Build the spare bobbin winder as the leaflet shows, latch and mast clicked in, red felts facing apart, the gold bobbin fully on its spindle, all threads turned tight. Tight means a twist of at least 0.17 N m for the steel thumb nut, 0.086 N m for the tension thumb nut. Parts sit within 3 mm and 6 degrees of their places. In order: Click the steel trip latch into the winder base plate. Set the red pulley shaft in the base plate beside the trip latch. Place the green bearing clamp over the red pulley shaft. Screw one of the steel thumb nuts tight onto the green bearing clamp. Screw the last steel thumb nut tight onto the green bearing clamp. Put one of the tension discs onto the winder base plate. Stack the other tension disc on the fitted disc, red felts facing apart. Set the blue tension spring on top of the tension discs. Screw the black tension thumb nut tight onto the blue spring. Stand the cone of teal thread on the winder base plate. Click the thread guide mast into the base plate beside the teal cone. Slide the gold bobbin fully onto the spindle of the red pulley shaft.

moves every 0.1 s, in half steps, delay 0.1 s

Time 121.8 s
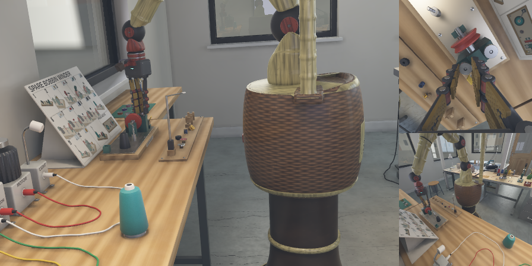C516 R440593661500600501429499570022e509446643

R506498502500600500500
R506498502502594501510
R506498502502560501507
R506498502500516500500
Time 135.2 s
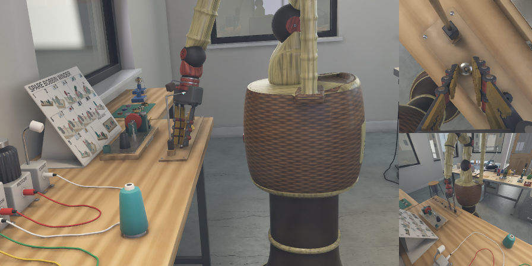C516 R478611613480596478427500568024e538452626

hold
R500478506500500500504
R495460517
R481456542
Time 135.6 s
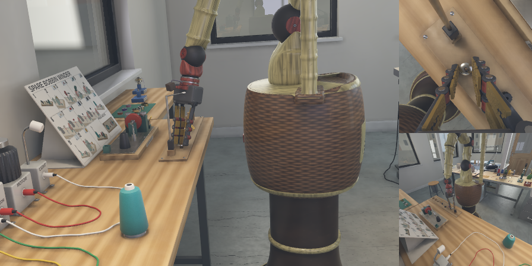C516 R477610613479595479427500568024e539450627

R465462567e486482527
R451466579e478492533
R442468577
R427466562
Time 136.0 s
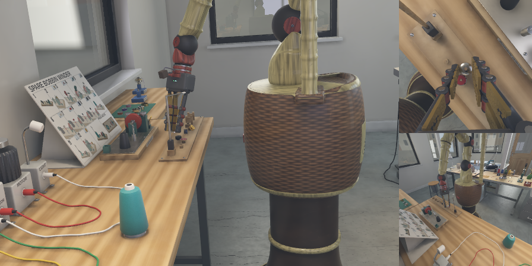C516 R470601625480595478427500568024e537446632

R417468542
R409466519
R408470500
R417476490499500502500
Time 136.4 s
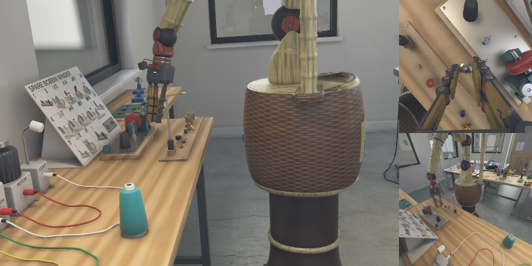C516 R452595635480596478427501568024e527445636

R433484488
R456498493
R480512498
R496512501
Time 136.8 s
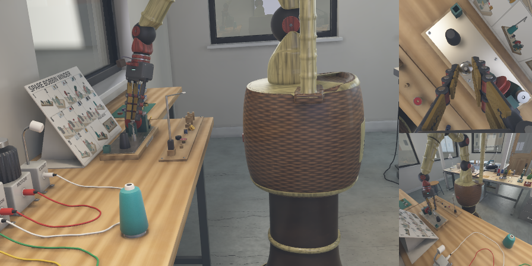C516 R437592633481596478427501568024e518447636

hold
R504496501
hold
hold
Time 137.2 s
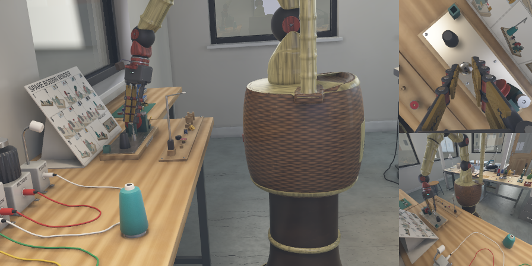C516 R436594633480595478427500568024e517448636

R502502501
R504506501
R504506501
R503502503
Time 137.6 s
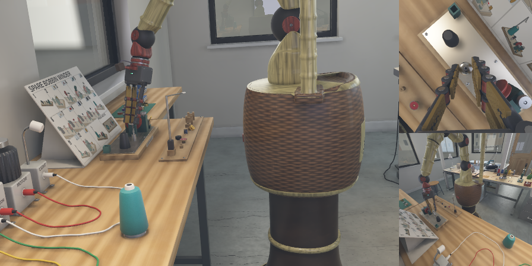C516 R436595632480596478427500568024e516449636

hold
R502498501
R502500501
hold
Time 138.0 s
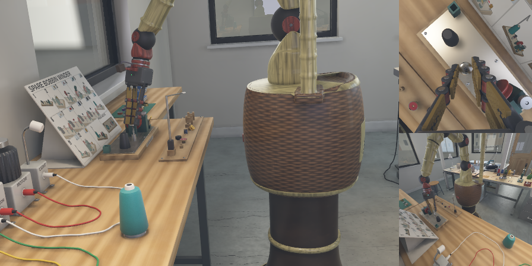C516 R436596633480595478427500568024e516449636

hold
R504498501
R504500501
hold
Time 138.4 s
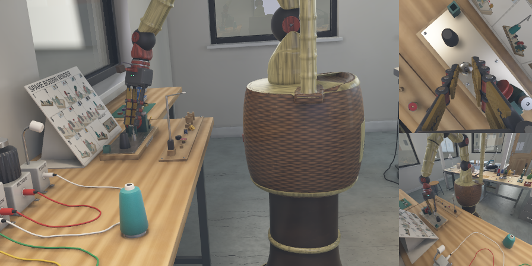C516 R436596633480595478427500568024e516449636

R502502501
R502504501
R504508501
R503508503
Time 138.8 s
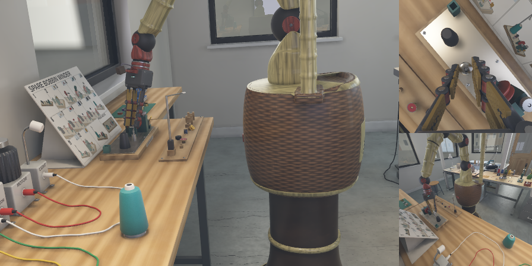C516 R436598633480595478427500568024e515450636

R504508501
R502508501
R502508501
R504506501
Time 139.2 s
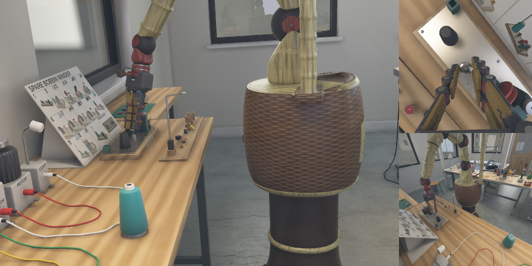C516 R436600633480595478427500568024e514452636

R504506501
R504508501
R504508501
R504508501
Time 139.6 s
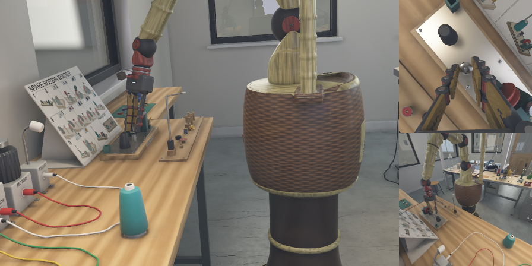C516 R436603633480595478427500568024e513453637

R504508501
R504508501
R504506501
R502496501500500500500
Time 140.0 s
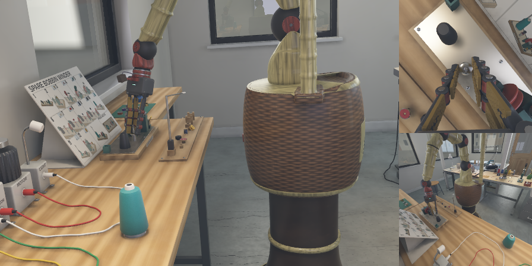C516 R436604633479595478427500568024e512454637

hold
hold
hold
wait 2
R504496501500500500511
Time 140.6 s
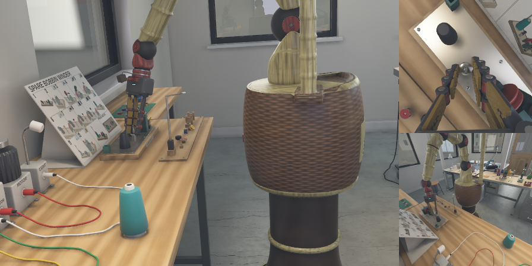C516 R436604633480595478427500568024e512454637

hold
hold
hold
hold
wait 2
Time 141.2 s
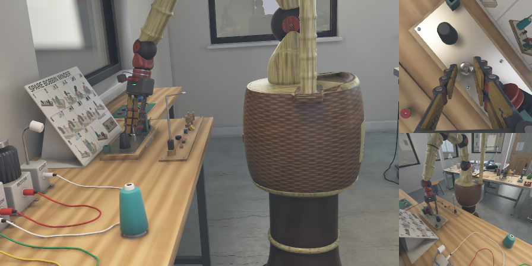C516 R436604632480595478427500568034e512454637

hold
R501478502500502500500
R504454501500504500500
R521434500500510500500
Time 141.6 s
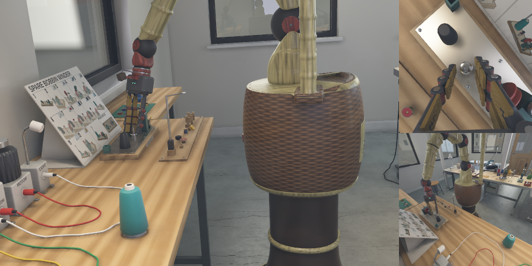C516 R436601633479595479428500569035e513453637

R543430496501516498500
R569450491501518498500
R589480487501518498500
R600508486501516496500
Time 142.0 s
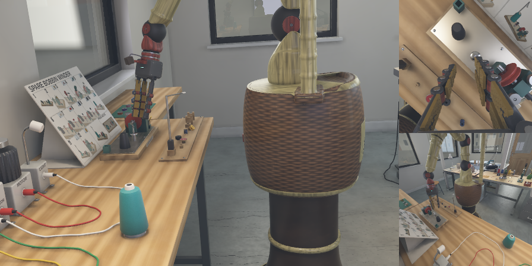C516 R447590631477596482436500577035e525442634

R600520488501516496500
R596528487501516496500
R591534488501514496500
R578538492501512498500
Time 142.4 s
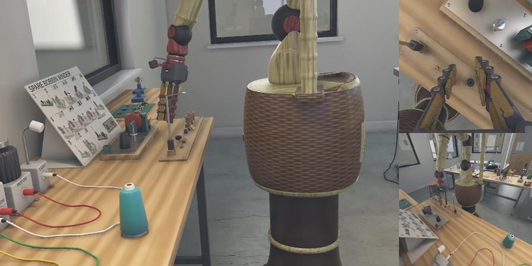C516 R468595628477596486446500584035e536439631

R558540494501512498500
R534538498501508498500
R513530500
R504516501
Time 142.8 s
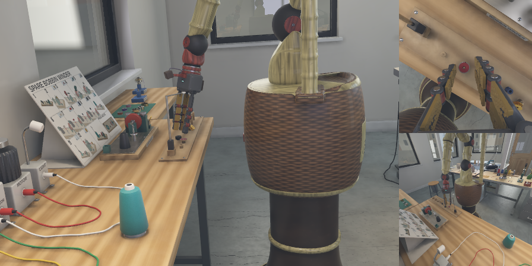C516 R478604627477597488452500588035e541443630

hold
hold
hold
R506510500
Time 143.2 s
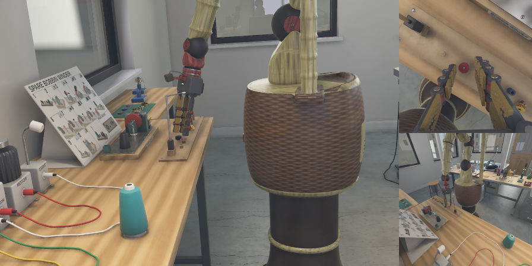C516 R478605627477597488452500588035e540445630

R507522498
R505522497500502500500
R504516499500502500482
R504508501
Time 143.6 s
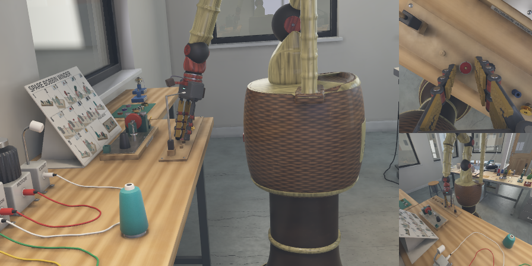C516 R479610626477597488453500588035e539448629

hold
hold
hold
hold
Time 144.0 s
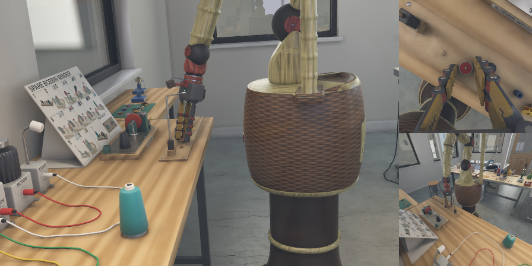C516 R479611626477597488453500588030e539450629

hold
hold
hold
R493480502
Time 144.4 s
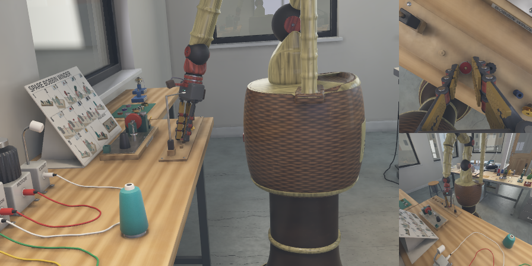C516 R479611626477597488453500588024e539450629

R482460505500500500504
R452452509
R426456511
R408458514e443484510
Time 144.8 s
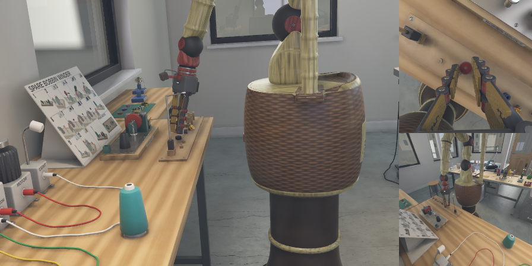C516 R472603627477597488453500588024e536444630

R406460516
R405458518
R408462516
R414470514
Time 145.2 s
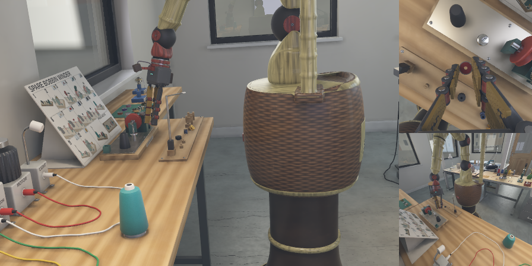C516 R451595631478597488453500588024e524441632

R428480510
R454496507
R478508504
R495508503
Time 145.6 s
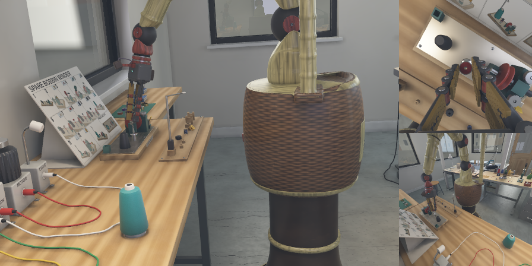C516 R437593632478597488453500588024e515442633

hold
R502496501499500502500
R502496501
hold
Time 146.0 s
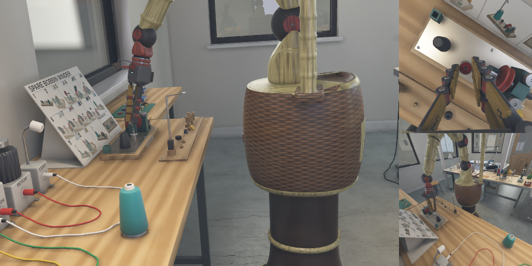C516 R436594632477597488453500588024e514443633

hold
R504502501
R504506501
hold
R502500501
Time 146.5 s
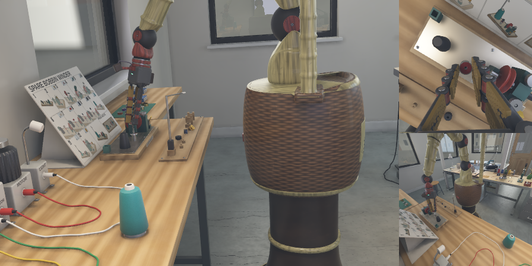C516 R436595632477597488453500588024e514444633

R502500501
hold
R504500501
hold
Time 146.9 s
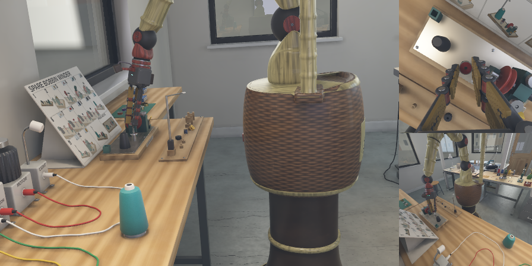C516 R436596632477597488453500588024e513444633

hold
R501498502
R501500502
R502500501
R502502501
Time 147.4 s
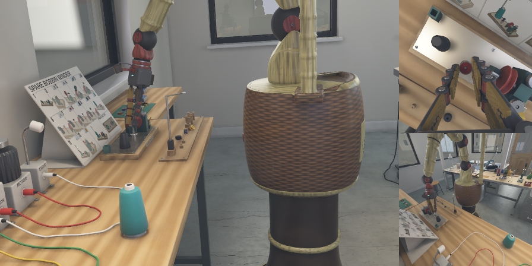C516 R436596632477597488453500588024e513445633

R502506501
R504508501
R503508503
R501508502
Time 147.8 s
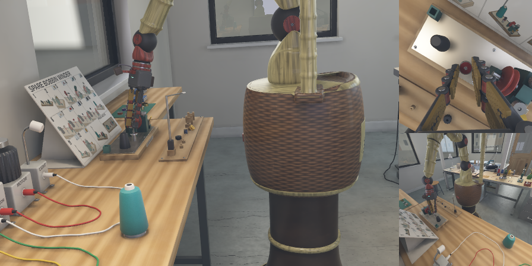C516 R436598632477597488453500588024e512446633

R502508501
R504508501
R504508501
R502508501
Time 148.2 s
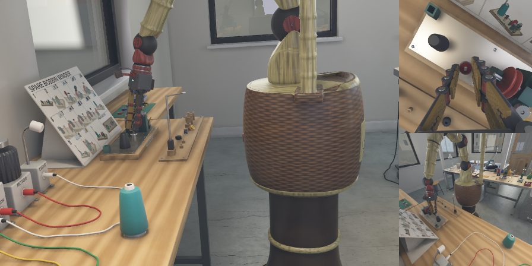C516 R436601632477597488453500588024e511447634

R502508501
R502506501
R501506502
hold
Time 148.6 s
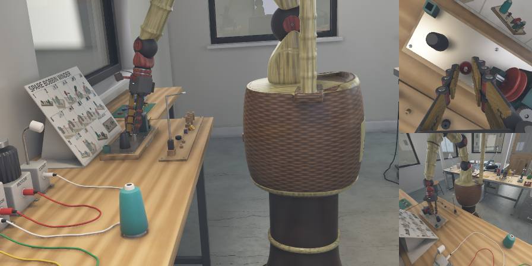C516 R436603632477597488453500588024e510449634

R504496501
hold
hold
hold
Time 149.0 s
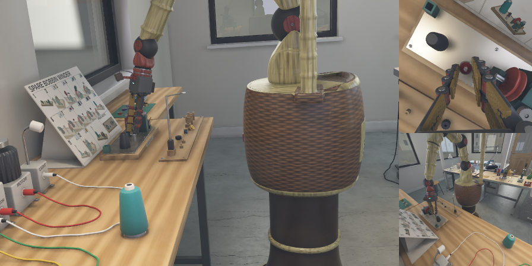C516 R436603632477597488453500588024e510449634

hold
hold
hold
R501496502500500500511
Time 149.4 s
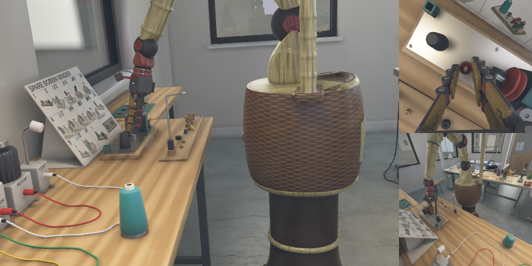C516 R436603632477597488453500588024e510449634

hold
hold
hold
hold
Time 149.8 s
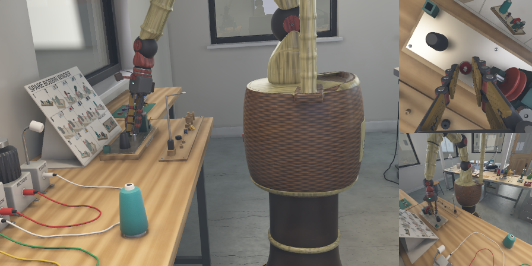C516 R436603632477597488453500588028e510449634

hold
hold
hold
R504480501
R509464505501498498500
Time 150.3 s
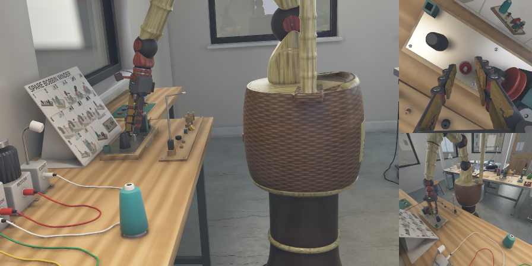C516 R436602632477597488453500588035e510449634

R536466519504490495500
R564482536507484490489
R581496545508482488500
R586504548508482488500
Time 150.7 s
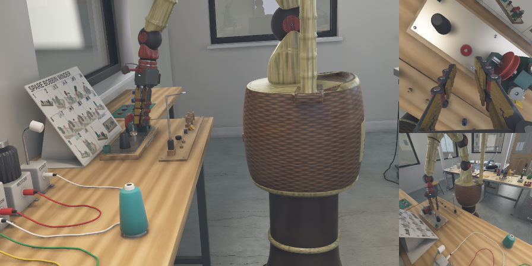C516 R445597638483598490446499584035e515443635

R588510549510484488500
R586512548510484488500
R586514547510482488500
R582514545510484488500
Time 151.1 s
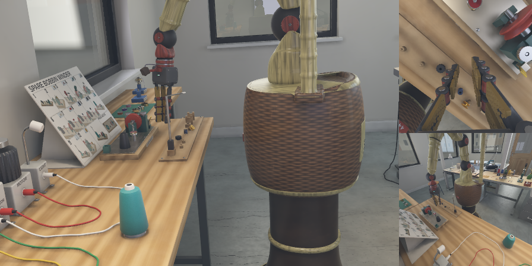C516 R464600648492599494436499576024e520441639

R572516540507486490500
R559518532507488490500
R537520522506492493500
R518520510503494497500
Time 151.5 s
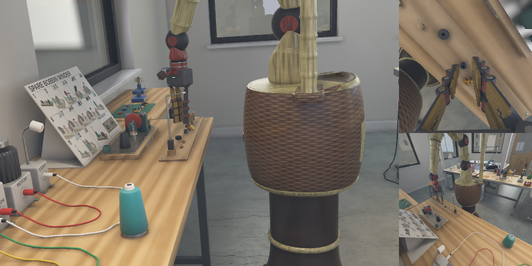C516 R478603656499600499428500570024e522440642

R508514502
hold
hold
hold
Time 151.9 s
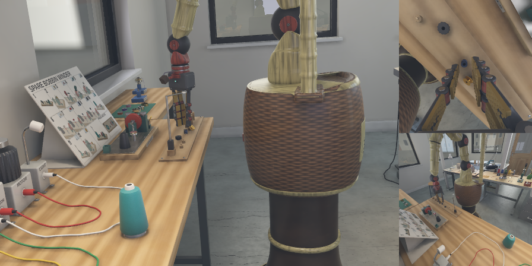C516 R479606656500600499427500568024e520442643

R503510497501500498500
R502522494502500499500
R501524496
R501518498500500500484
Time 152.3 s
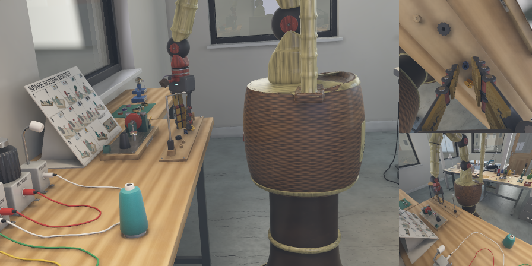C516 R479610655501600501427500568024e518444643

R502508501
hold
hold
hold
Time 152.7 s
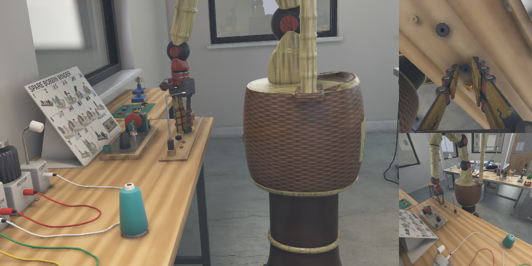C516 R479612655501600500427500568022e516446643

hold
hold
hold
hold
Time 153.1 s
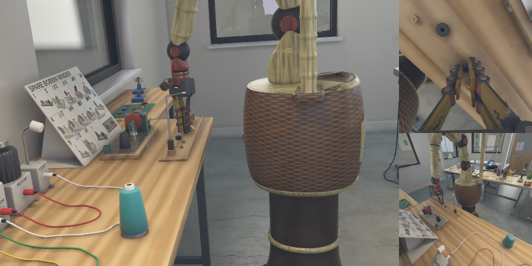C516 R479612655501600500427500568011e516446644

R496480499
R487464494
R464456481
R443456468
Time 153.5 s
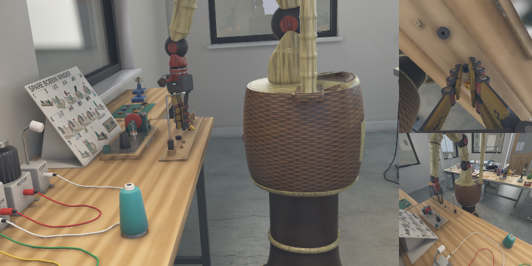C516 R477607654500600500427500568011e518444642

R426458461
R421460458
R421462458
R421464456
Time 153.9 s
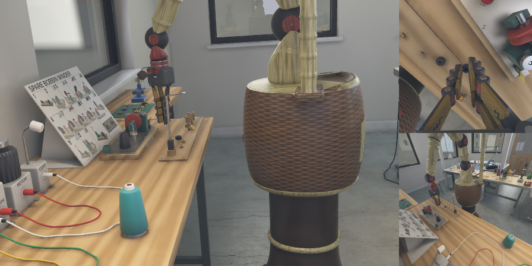C516 R460598645501600501427500568011e516441636

R421464458
R425468459
R433474465
R444480471
